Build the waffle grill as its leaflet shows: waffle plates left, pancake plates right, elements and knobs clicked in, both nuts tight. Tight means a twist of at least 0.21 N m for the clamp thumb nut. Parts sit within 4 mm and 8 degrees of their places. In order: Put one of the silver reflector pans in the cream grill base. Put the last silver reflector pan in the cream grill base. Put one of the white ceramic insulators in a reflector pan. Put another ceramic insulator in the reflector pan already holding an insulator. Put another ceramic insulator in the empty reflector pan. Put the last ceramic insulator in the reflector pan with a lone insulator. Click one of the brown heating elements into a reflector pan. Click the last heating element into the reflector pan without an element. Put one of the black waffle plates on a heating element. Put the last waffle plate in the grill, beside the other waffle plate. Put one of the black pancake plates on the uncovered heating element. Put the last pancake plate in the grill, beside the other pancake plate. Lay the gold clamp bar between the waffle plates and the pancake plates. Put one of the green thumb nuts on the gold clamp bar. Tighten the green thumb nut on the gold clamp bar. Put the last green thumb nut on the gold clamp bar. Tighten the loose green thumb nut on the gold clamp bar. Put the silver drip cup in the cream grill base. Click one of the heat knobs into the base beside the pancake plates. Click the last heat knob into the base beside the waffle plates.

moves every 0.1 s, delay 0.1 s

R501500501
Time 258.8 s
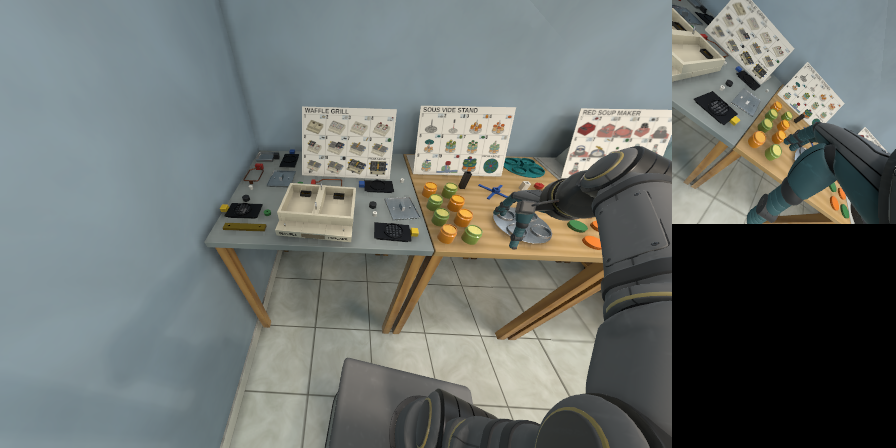C545 R588586336500600500522500598081t513490603i518589604m503590605e541549247

R500497501
R500491501e500491500
R500482500e500482500
R501474500e500475500
R501470500e500474501
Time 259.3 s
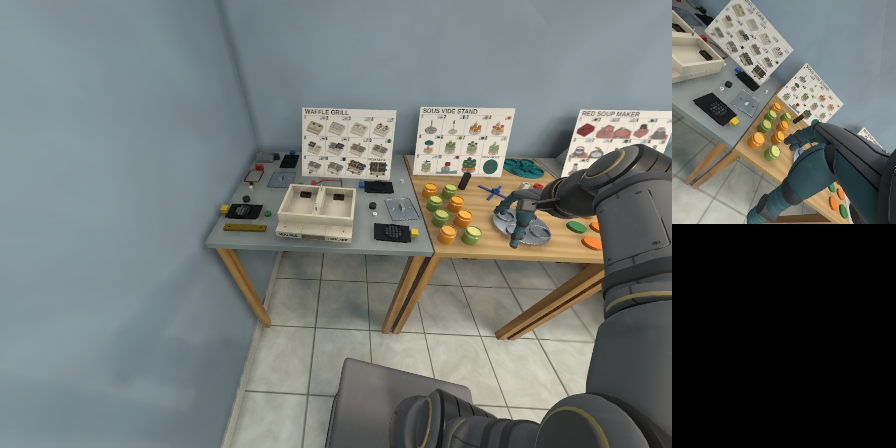C545 R588585336500600500522500598081t513490603i518589604m503590605e541549247

R501470501e500475501
R501473501e500475500
R501474501e500475500
R501475500e500475500
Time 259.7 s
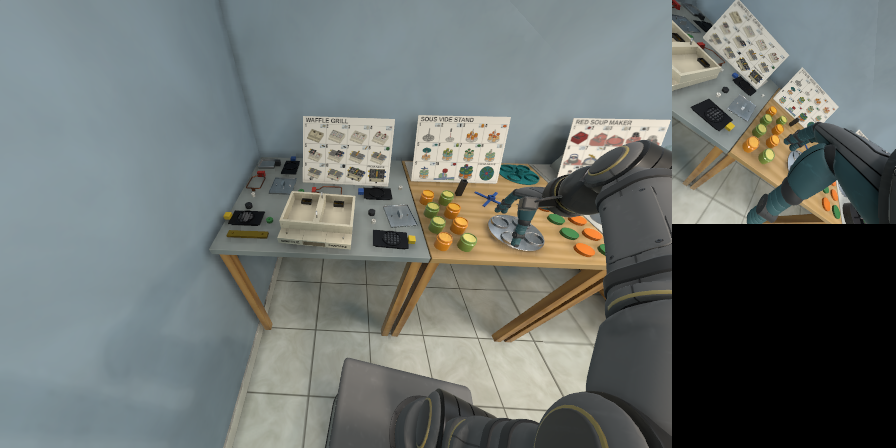C545 R588584336500600500521500598081t513490603i518589604m503590605e541549247

R500478501e500475499
R501485501e500478499
R501493501
hold
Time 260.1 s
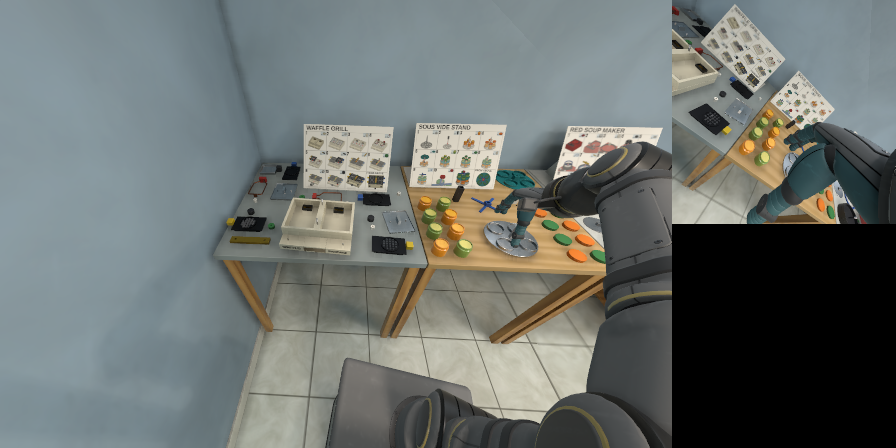C545 R588585336500600500522500598081t513490603i518589604m503590605e541549247

hold
hold
hold
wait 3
Ri501500500m501500500
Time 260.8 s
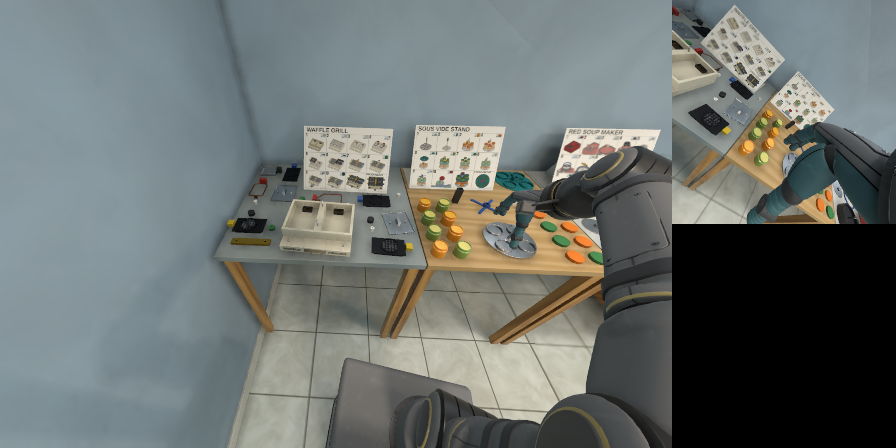C545 R588586336500600500522500598081t513490603i518589604m504590605e541549247

Ri502500500m502500500
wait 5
R503499515500493500500t500504501i500492501m500495500
R506498529500485500500t500510501i500487501m500489500
R508503543500475500500t500512501i500487500m500488500
R510509546500470500500t500513500i500489500m500488500
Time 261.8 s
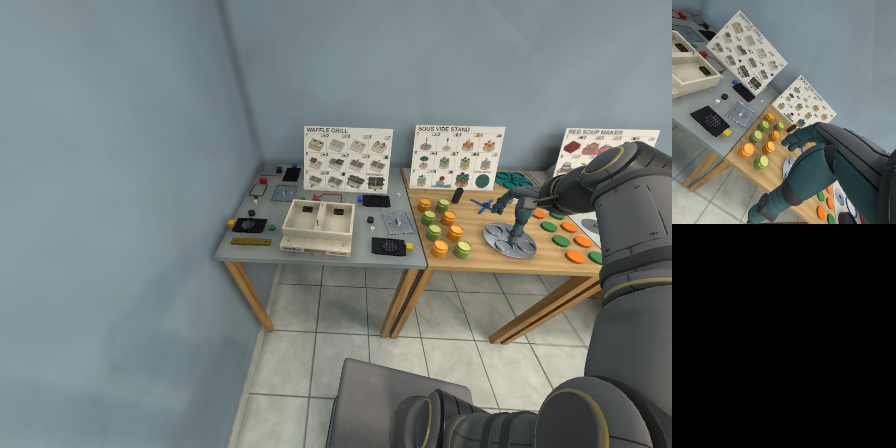C544 R589586340500600500514500599076t513494604i520581606m505584605e543548251

R508518543500467500500t500511500i500488500m500488500
R507526536501466500500t500511500i500488500m500488500
R505532527501466500500t500512500i500495500m500488500
R504536519501466501500i500495500m500495500
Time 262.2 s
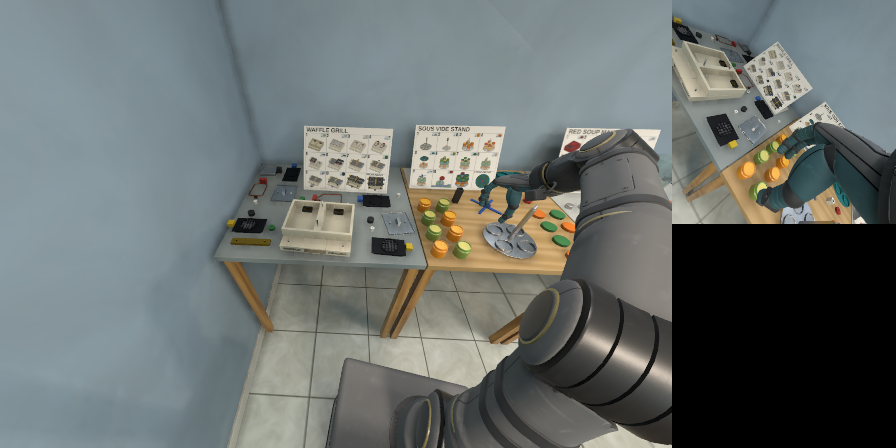C545 R592591355500600499476501597046t513509605i520566605m505569605e552551270

R503538512500466501500t500503500m500496500
R503540508500466500500i500499500m500499500
R502540505501466500500t500508498i500496499m500494498
R501541503501466500500t500502500i500499500m500499500
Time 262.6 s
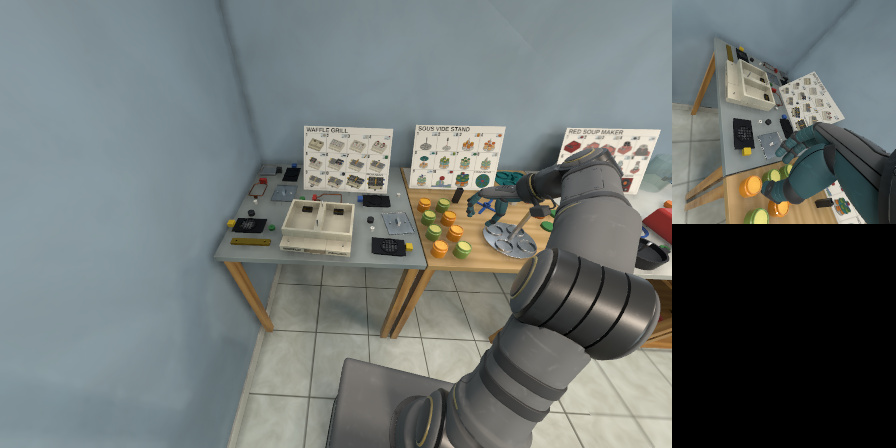C545 R593604360500600499439500579033t513516605i520561605m505562605e561557282

R500542501500466500500t500507499i500496500m500497500
R500544500500466500500t500498501i500501501m500501501
R500546500500466500500i500501500m500501500
R500548500500467500500
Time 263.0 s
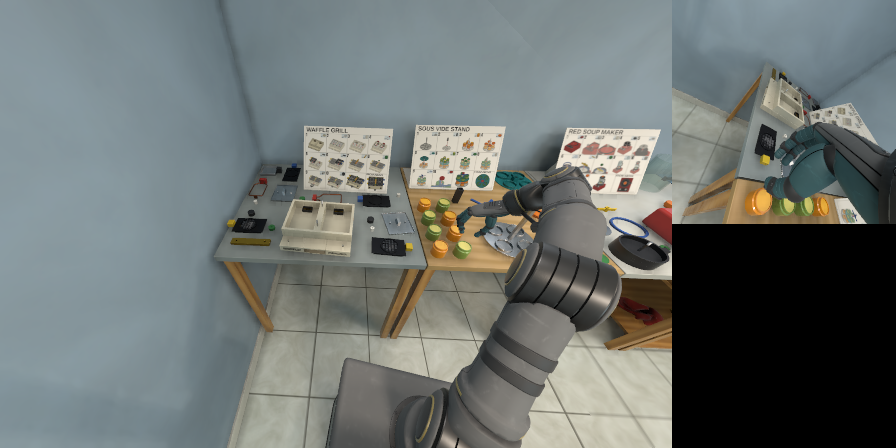C545 R593619361500600500412500547025t513521604i520559605m505559605e568566291

R500547500500470500500
R500542500500476500500
R500528500500485500500
hold
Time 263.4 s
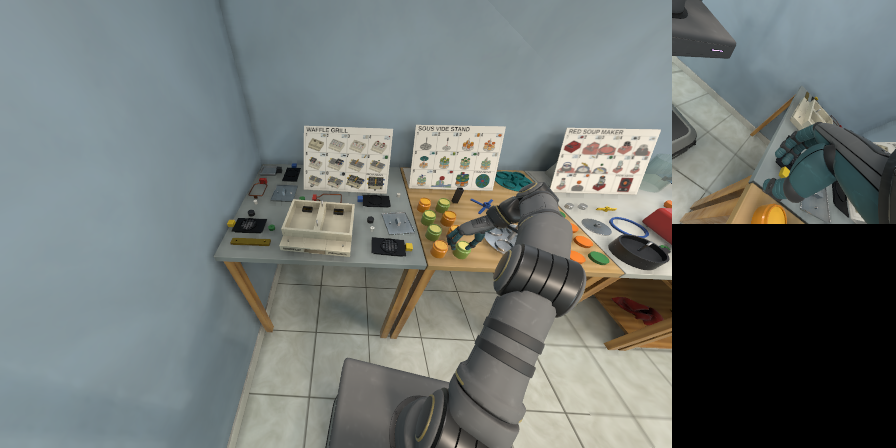C545 R593635361500600500401500512029t513519605i520560605m505561605e573577299

hold
hold
hold
R501500500500500500500
B503501501
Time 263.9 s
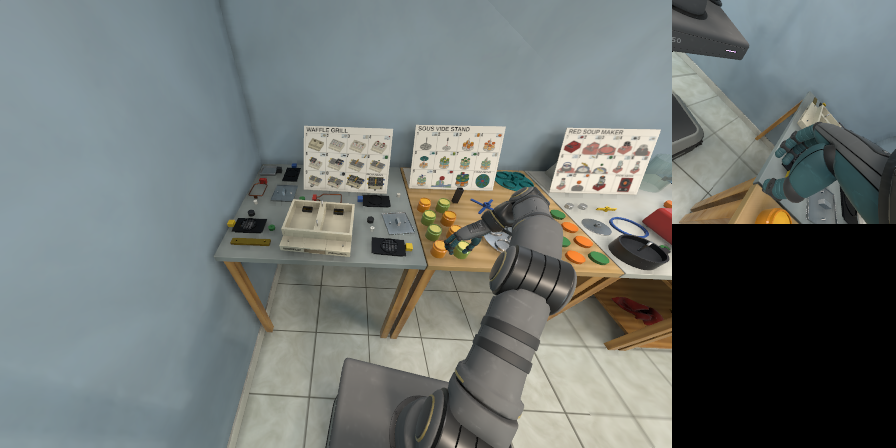C545 R593638361500600500400500506029t513519605i520560605m505561605e574579300

B512503505
B526506511
B539510517
B550513521
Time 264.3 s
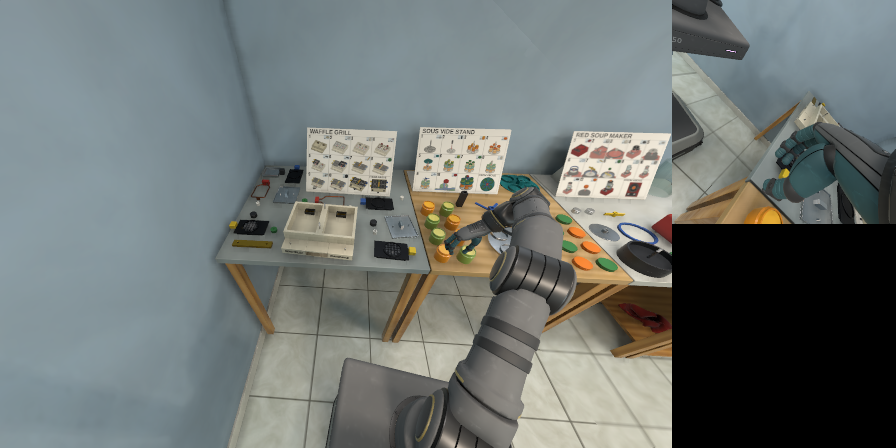C544 R593638362500600500400500506029t513519605i520560605m505561605e574579299

B558516525
B563517527
B564517528
B562516526
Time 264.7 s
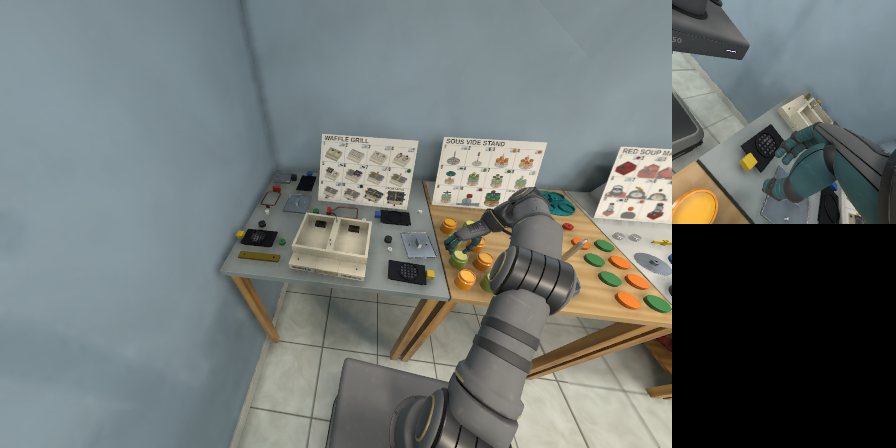C545 R593639361500600500400500506029t513519605i520560605m505561605e575579297

B556515524
B547513520
B536509516
B522505510
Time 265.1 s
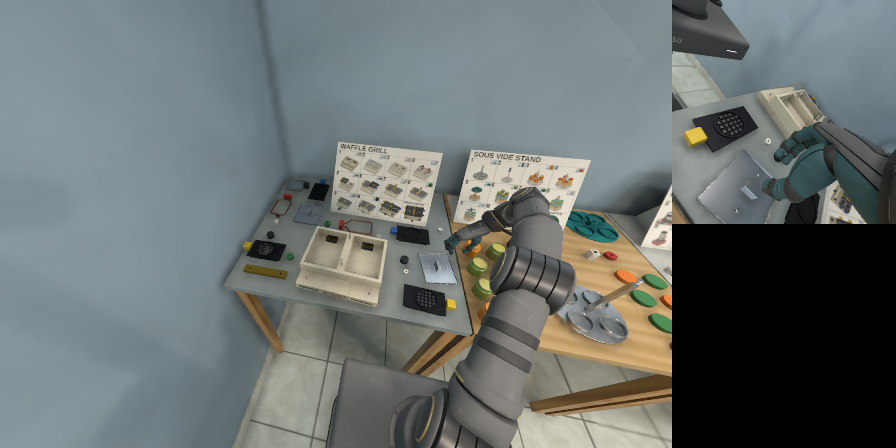C545 R593639361500600500400500506029t513519605i520560605m505561605e574579297

B509502504
hold
hold
R500500500
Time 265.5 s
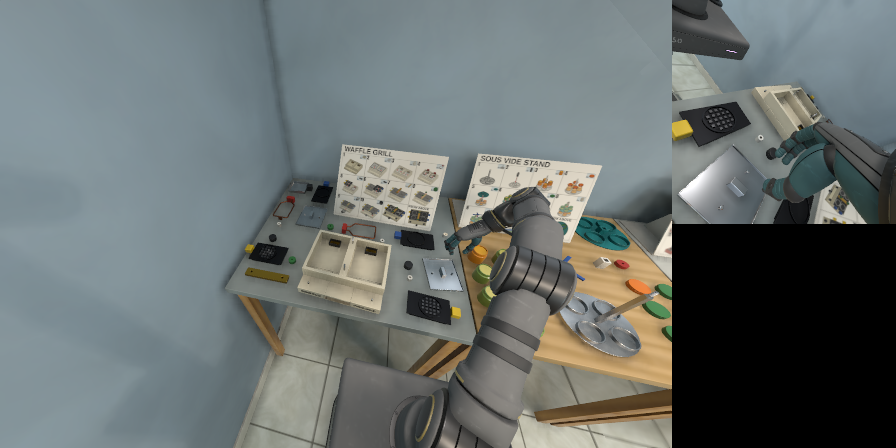C545 R593638361500600500400500506029t513519605i520560605m505561605e574579301

hold
hold
R500513500
R500527501
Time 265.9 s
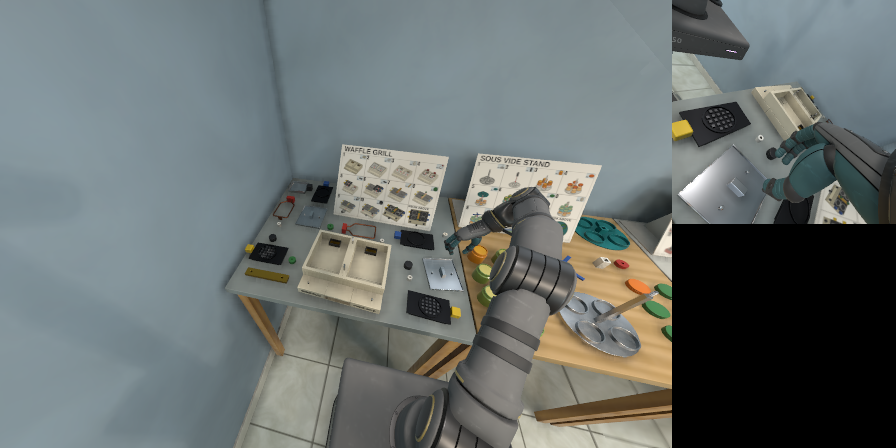C545 R593639361500600500400500506029t513519605i520560605m505561605e574579300

R499540501
R499543501
R500538501
R500529500
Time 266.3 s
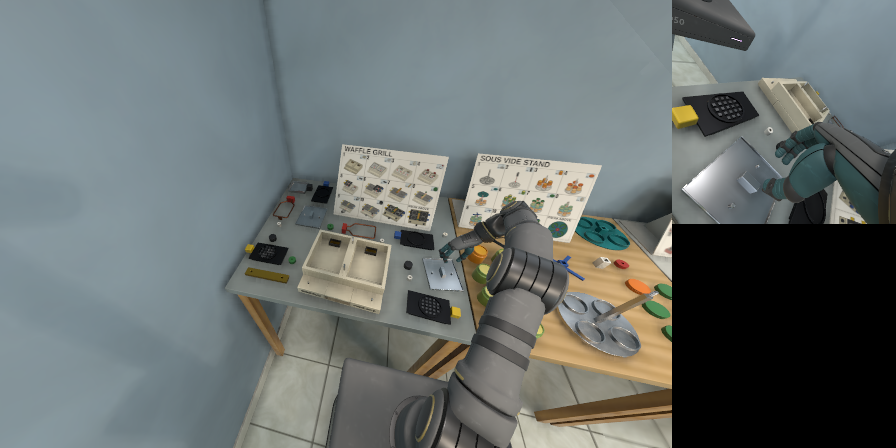C545 R592652361500600500400500506029t513518605i520560605m505561605e575582302

R500517500
hold
hold
hold
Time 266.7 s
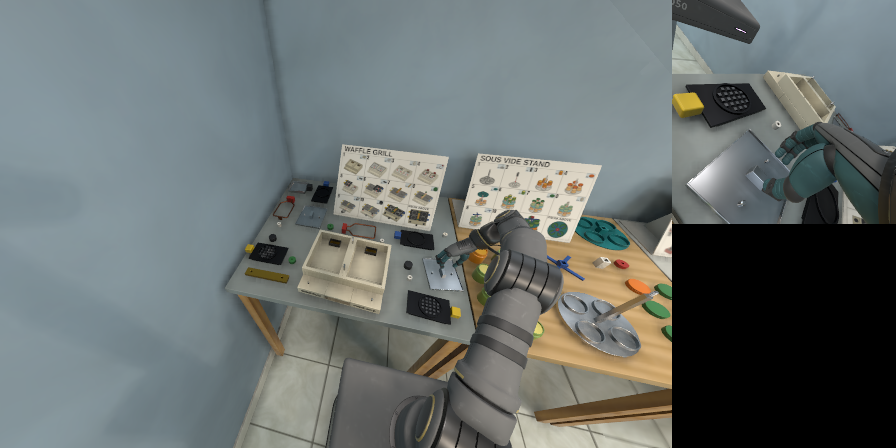C545 R592658361500600500400500506029t513518605i520560605m505561605e576585303

hold
R499510502
R498521503
R498526503
R499523501
R500517500500500499500
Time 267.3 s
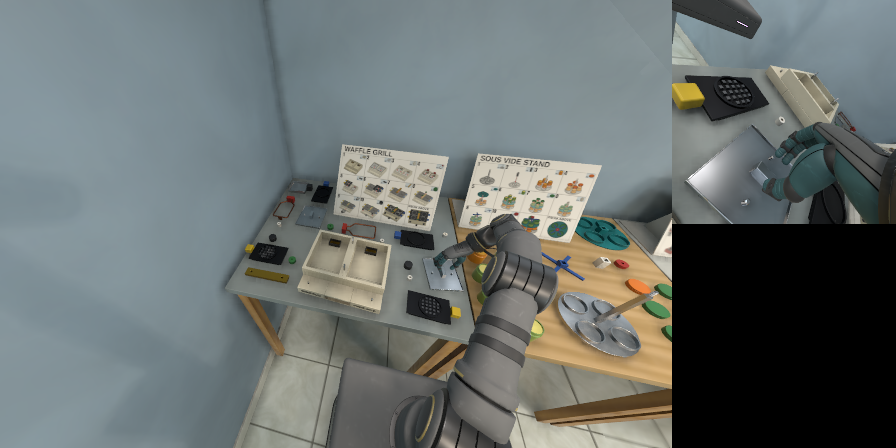C545 R592664362500600500400500506029t513518605i520560605m505561605e577588304

R500514499
hold
R501504500
hold
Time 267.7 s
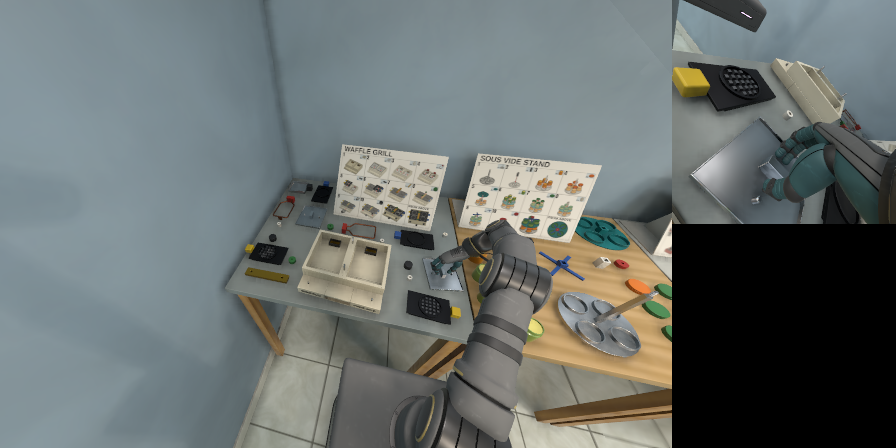C545 R592669362500600500400500506029t513518605i520560605m505561605e577591305

hold
hold
Rt500504500i500498500m500498500
Rt500506500i500495500m500496500
Rt500506500m500496500
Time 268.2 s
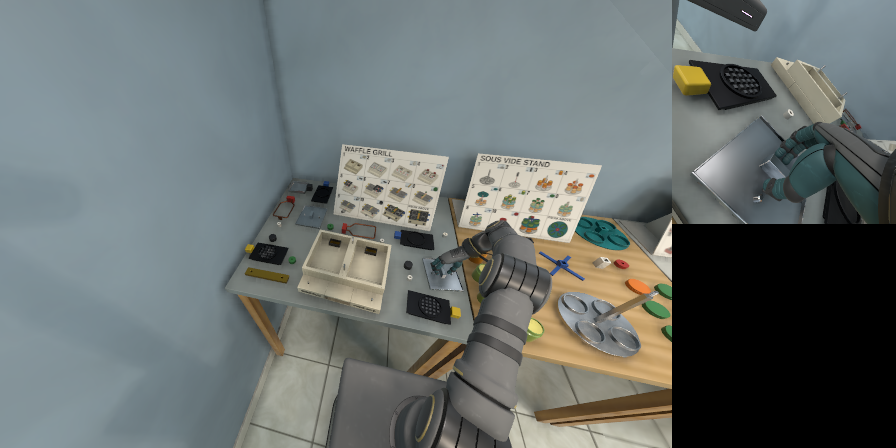C545 R592669362500600500400500506029t513519605i520560605m505561605e577591305

Rt500506500i500495500m500495500
Rt500505500i500495500m500495500
Rt500505500i500495500m500495500
Rt500506500i500495500m500495500
